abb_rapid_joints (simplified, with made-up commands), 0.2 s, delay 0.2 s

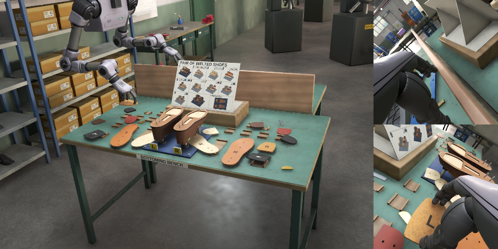R joints -30 8 125 14 -62 6, 301 -259 156, -8 18 -98, 100 2 -8, 69, tips 15 6 125, 24 85 125, 5 94 125, -12 41 59, -27 39 53. L joints -38 14 135 8 -50 2, 306 295 221, 16 1 -99, -97 15 -16, 96, tips 15 12 123, 26 -105 124, 5 -106 125, -16 -106 122, -40 -102 103. Torso joints 662. Base. Camera 1548 -1839 837, -44 80 -40, 89 45 -7
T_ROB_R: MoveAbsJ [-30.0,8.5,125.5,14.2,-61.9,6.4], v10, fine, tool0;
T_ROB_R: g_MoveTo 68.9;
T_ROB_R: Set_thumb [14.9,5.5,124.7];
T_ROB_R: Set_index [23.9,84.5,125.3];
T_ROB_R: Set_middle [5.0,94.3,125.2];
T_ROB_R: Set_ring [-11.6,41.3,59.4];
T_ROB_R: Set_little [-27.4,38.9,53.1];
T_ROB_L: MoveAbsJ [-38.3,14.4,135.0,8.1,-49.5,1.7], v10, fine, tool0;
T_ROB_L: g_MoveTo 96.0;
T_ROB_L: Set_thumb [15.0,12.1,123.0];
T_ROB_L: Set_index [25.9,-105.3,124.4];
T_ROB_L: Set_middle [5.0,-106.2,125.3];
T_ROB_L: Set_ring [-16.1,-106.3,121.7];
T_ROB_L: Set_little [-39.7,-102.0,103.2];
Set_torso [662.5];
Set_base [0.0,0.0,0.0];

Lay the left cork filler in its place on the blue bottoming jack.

T_ROB_R: MoveAbsJ [-20.5,16.1,125.0,36.0,-71.8,-18.2], v500, fine, tool0;
T_ROB_R: g_MoveTo 54.2;
T_ROB_R: Set_thumb [15.1,9.9,124.9];
T_ROB_R: Set_index [24.2,84.2,125.4];
T_ROB_R: Set_middle [5.0,91.3,125.1];
T_ROB_R: Set_ring [-11.4,41.3,59.3];
T_ROB_L: MoveAbsJ [-38.1,14.2,135.2,9.8,-50.0,-0.5], v40, fine, tool0;
T_ROB_L: Set_thumb [15.0,12.0,123.1];
T_ROB_L: Set_index [26.9,-112.5,121.3];
